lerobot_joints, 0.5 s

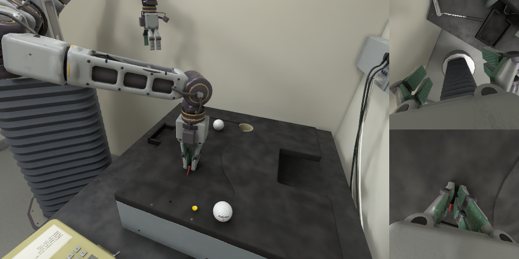R joints 54 89 -69 83 92 -76 122, 457 -687 915, -1 0 -100, 79 -62 -1, 11. L joints 135 5 -125 92 -42 68 -117, 504 -71 1134, 0 0 -100, 0 -100 0, 112. Torso joints 388. Camera 256 -1142 1328, 35 78 -52, 92 -40 3
{"right_j1.pos": 53.8, "right_j2.pos": 89.4, "right_j3.pos": -68.7, "right_j4.pos": 83.1, "right_j5.pos": 91.5, "right_j6.pos": -75.6, "right_j7.pos": 121.5, "right_grip.pos": 10, "left_j1.pos": 134.6, "left_j2.pos": 4.6, "left_j3.pos": -124.8, "left_j4.pos": 91.5, "left_j5.pos": -41.9, "left_j6.pos": 67.6, "left_j7.pos": -117.5, "left_grip.pos": 100, "t1.pos": 387.7}

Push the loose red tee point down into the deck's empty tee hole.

{"right_j1.pos": 55.8, "right_j2.pos": 91.8, "right_j3.pos": -65.7, "right_j4.pos": 85.4, "right_j5.pos": 91.6, "right_j6.pos": -80.1, "right_j7.pos": 122.8, "right_grip.pos": 7, "left_j1.pos": 134.7, "left_j2.pos": 4.6, "left_j3.pos": -124.8, "left_j4.pos": 91.6, "left_j5.pos": -41.9, "left_j6.pos": 67.6, "left_j7.pos": -117.4, "left_grip.pos": 100, "t1.pos": 387.7}
